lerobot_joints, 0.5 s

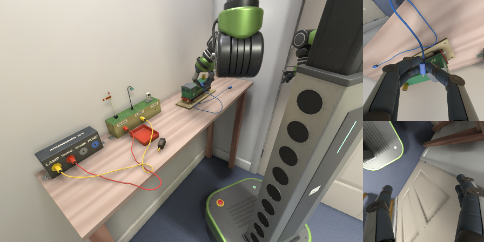R joints 4 -44 123 3 -100 18, 177 -242 84, 28 -17 -94, 89 -32 32, 126, tips 0 -75 146, 12 74 147, -12 74 147. L joints -30 -22 115 -43 -91 -65, 369 154 126, 32 -7 -95, 18 98 -1, 6, tips 0 11 145, 12 -12 147, -12 -13 147. Torso joints 816. Base. Camera -360 559 464, 78 -30 -55, -39 -92 -5
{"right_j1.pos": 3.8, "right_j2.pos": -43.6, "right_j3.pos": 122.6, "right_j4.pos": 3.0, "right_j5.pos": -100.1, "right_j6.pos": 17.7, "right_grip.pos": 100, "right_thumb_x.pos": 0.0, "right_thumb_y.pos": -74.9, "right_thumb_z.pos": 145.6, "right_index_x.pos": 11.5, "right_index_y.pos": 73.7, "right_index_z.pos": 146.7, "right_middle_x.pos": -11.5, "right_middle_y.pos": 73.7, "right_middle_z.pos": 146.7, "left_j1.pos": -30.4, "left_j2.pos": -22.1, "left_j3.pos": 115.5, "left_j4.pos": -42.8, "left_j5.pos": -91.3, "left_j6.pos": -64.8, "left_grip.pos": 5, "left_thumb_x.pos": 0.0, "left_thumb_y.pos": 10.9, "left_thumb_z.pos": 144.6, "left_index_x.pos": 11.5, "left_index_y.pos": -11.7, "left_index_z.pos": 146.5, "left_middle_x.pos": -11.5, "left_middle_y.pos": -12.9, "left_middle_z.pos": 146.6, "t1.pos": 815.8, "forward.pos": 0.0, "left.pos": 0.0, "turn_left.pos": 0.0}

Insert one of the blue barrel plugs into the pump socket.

{"right_j1.pos": 3.8, "right_j2.pos": -43.6, "right_j3.pos": 122.6, "right_j4.pos": 3.0, "right_j5.pos": -100.1, "right_j6.pos": 17.7, "right_grip.pos": 100, "right_thumb_x.pos": 0.0, "right_thumb_y.pos": -74.8, "right_thumb_z.pos": 145.6, "right_index_x.pos": 11.5, "right_index_y.pos": 73.6, "right_index_z.pos": 146.7, "right_middle_x.pos": -11.5, "right_middle_y.pos": 73.6, "right_middle_z.pos": 146.7, "left_j1.pos": -1.1, "left_j2.pos": -23.9, "left_j3.pos": 112.5, "left_j4.pos": -40.0, "left_j5.pos": -86.0, "left_j6.pos": -74.5, "left_grip.pos": 0, "left_thumb_x.pos": 0.0, "left_thumb_y.pos": -0.1, "left_thumb_z.pos": 139.9, "left_index_x.pos": 11.5, "left_index_y.pos": -1.8, "left_index_z.pos": 142.6, "left_middle_x.pos": -11.5, "left_middle_y.pos": -2.5, "left_middle_z.pos": 142.6, "t1.pos": 815.8, "forward.pos": 0.0, "left.pos": -0.2, "turn_left.pos": 0.0}
